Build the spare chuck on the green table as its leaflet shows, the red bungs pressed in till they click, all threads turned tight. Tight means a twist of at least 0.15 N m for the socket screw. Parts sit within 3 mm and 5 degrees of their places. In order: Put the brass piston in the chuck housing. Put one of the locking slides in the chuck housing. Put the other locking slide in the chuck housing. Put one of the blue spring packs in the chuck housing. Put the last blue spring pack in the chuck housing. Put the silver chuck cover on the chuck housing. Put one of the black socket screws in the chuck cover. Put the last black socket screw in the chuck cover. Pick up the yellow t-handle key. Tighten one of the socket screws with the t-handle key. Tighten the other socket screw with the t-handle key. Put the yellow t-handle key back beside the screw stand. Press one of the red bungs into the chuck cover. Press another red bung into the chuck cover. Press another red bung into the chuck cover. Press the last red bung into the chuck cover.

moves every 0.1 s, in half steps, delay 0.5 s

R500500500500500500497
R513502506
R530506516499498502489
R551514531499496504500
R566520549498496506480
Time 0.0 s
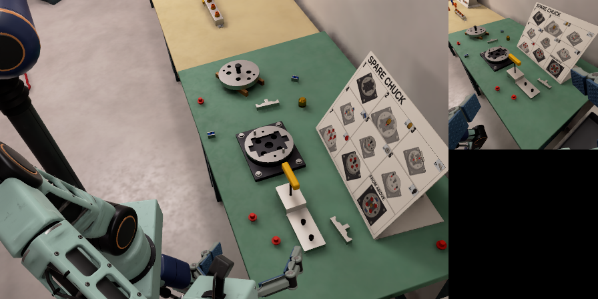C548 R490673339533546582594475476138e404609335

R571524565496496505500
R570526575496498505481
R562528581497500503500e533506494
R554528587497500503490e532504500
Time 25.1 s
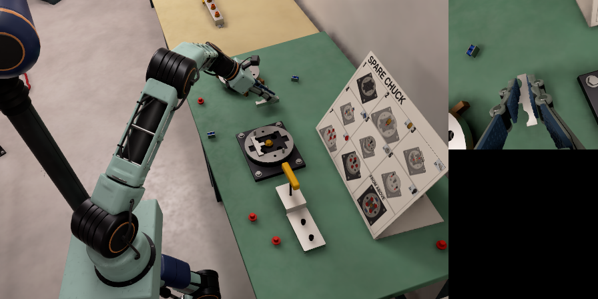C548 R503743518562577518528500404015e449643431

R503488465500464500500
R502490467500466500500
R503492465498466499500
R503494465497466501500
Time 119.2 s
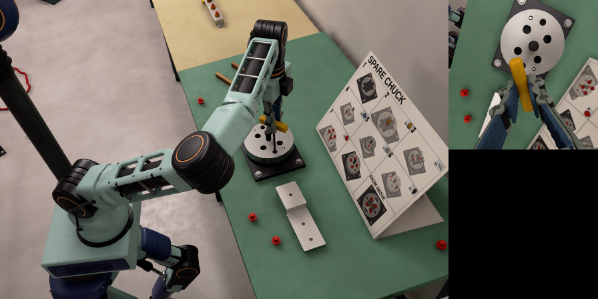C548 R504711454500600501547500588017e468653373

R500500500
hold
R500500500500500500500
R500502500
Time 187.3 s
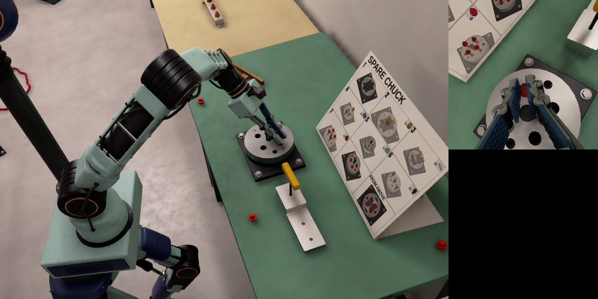C548 R507735463555579473456500410011e454631409

hold
hold
R500500500
hold
R500498500
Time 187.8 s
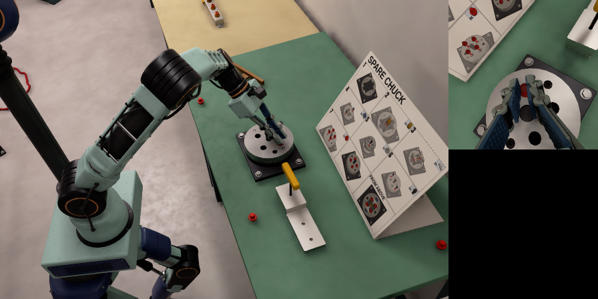C548 R507735463554580474456500410011e454631409

hold
hold
hold
R500480500
R503460497498498499500
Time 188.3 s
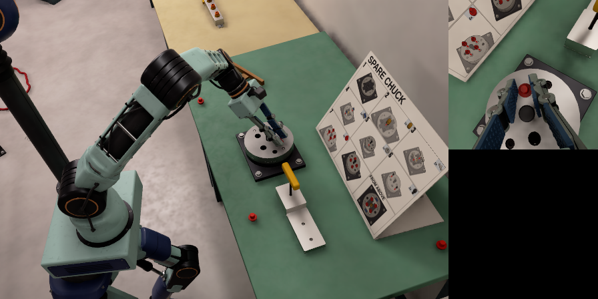C548 R507735463554580474456500410021e454631409

R512450483497492497500
R525452468495486496504
R541460446496480494500
R553470429494476494507e469468433
R556480419494474492500e467474433
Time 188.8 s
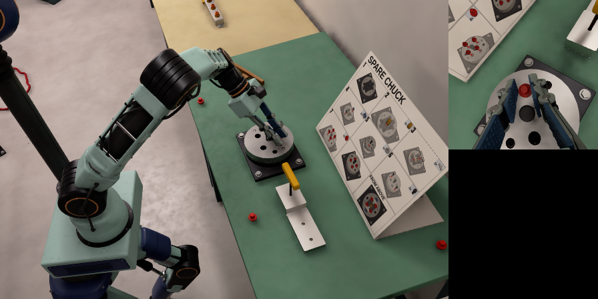C548 R507735463554580474456500410021e453630408

R555490415496474492504e464476438
R554494412497476491500e464478442
R555498409497476491503e467484445
R552502412497476491500e473490449
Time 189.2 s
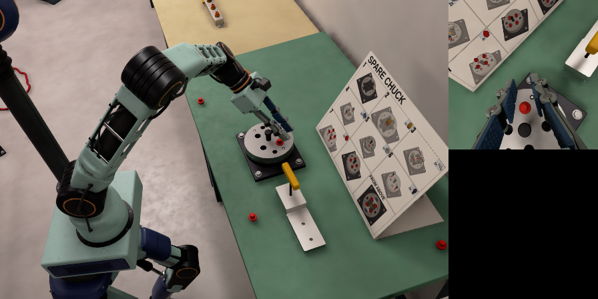C548 R511724458558578476463499407024e447623401

R551504407499478491504e478496446
R547504408500480494500e482502446
R548506406500480494503e488508441
R548506406500482494500e493516437
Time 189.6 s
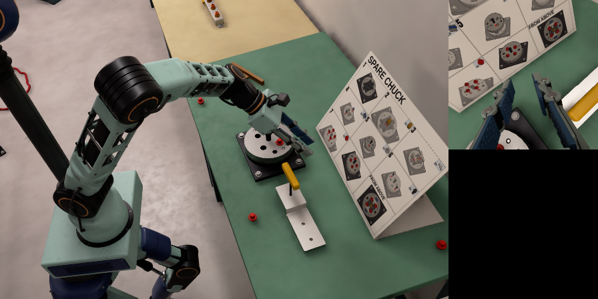C548 R525720437567573487484497401033e439617386

R548506406502484494500
R549506407503484497500
R551504409503484499500
R554504412501486498500
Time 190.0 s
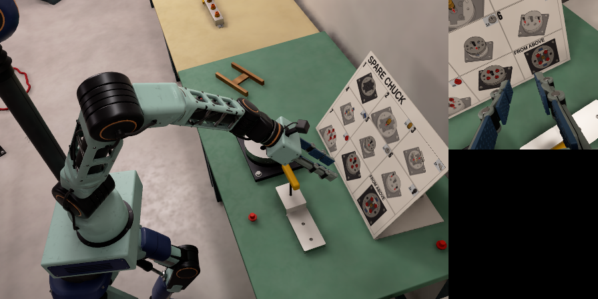C548 R535721420572569497499496400039e434616375

R557504416503488499500
R564504420502488501500
R571502431499488502500
R580504448499488504500
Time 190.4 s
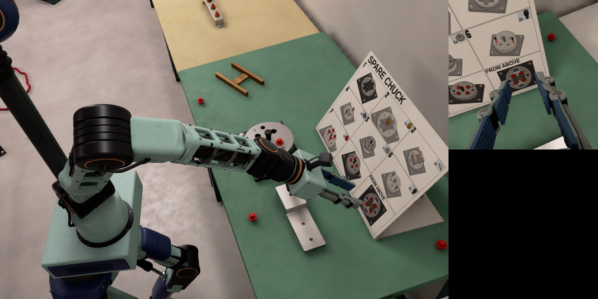C548 R547723397574567509514497401042e433620361

R588508463501490504500
R590518487501492504500
R586528507498492506500
R577544523496492505500
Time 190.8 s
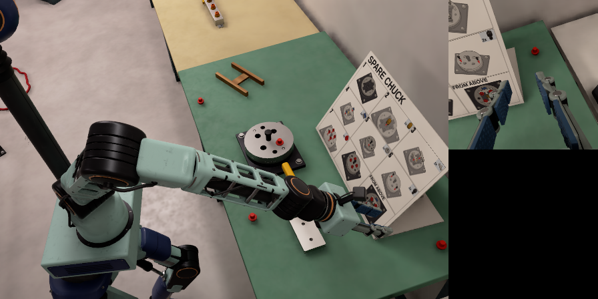C548 R560724378572567518525499403042e438625358

R562556529497492503500
R539552521499496502500
R520542511500498500500
R507522504
